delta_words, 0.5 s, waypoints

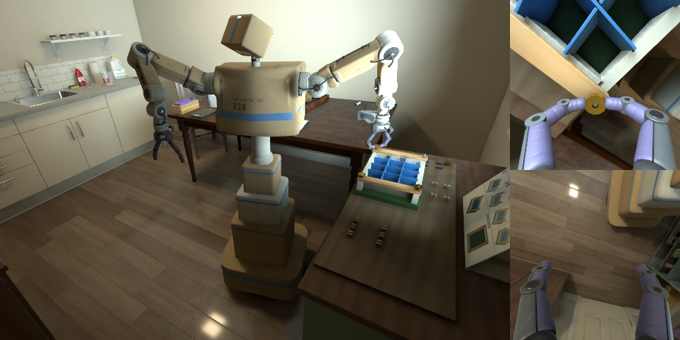R -441 565 1144, 0 100 0, 96 0 -29, 126, tips 0 -74 146, 0 74 147. L 573 614 1238, 0 100 0, -98 0 -21, 22, tips 0 20 129, 0 -19 130. Base. Camera 713, -3 49 87, 100 6 0

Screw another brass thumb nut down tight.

R right 0 tipaway 0 L left 1 up 1 away 1 ccw 12 open 3t500502500i500498500 B500500500
